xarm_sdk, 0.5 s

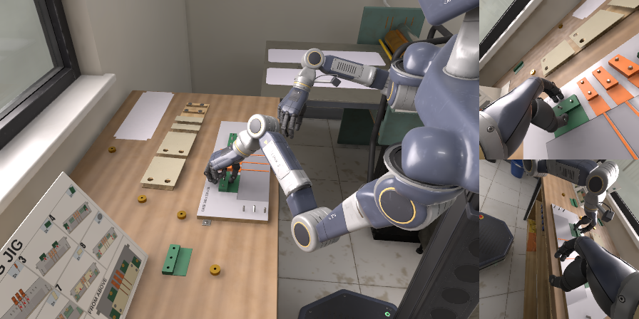R 389 -299 919, -1 0 -100, 27 96 0, 39, tips 15 20 125, 24 74 126, 6 74 125, -10 40 66, -21 39 59. L 545 -54 852, 1 -1 -100, -97 -25 0, 33, tips 15 -23 123, 24 -72 125, 6 -72 125, -10 -40 61, -22 -40 55. Base. Camera 204 750 1578, 27 -75 -60, -94 -34 1
right.set_servo_cartesian([389.4, -298.7, 919.3, 180.0, -0.3, 164.1])
right.set_gripper_position(345)
right.move_thumb(15.0, 20.0, 124.6)
right.move_index(23.9, 73.7, 125.6)
right.move_middle(6.0, 74.2, 125.3)
right.move_ring(-10.2, 40.3, 65.7)
right.move_little(-21.1, 39.5, 59.3)
left.set_servo_cartesian([545.2, -53.7, 852.2, -179.7, -0.7, -75.6])
left.set_gripper_position(295)
left.move_thumb(15.5, -23.5, 123.4)
left.move_index(23.6, -71.6, 125.1)
left.move_middle(6.1, -72.0, 125.1)
left.move_ring(-9.6, -40.3, 61.0)
left.move_little(-21.8, -40.0, 54.8)
base.move(0.0, 0.0, 0.0)

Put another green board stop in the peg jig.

right.set_servo_cartesian([394.4, -284.1, 919.1, 180.3, -0.1, 162.5])
right.set_gripper_position(343)
right.move_thumb(15.4, 20.6, 124.1)
right.move_index(23.9, 74.2, 125.6)
right.move_middle(5.9, 74.3, 125.2)
right.move_ring(-10.2, 40.2, 65.6)
right.move_little(-20.8, 39.5, 59.3)
left.set_servo_cartesian([540.3, -45.5, 894.4, -179.8, -0.3, -75.6])
left.set_gripper_position(343)
left.move_thumb(14.5, -20.5, 124.5)
left.move_index(23.6, -72.4, 125.1)
left.move_middle(6.0, -71.5, 125.0)
left.move_ring(-9.5, -41.0, 66.0)
left.move_little(-21.2, -38.9, 59.5)
base.move(0.1, 0.0, 0.0)
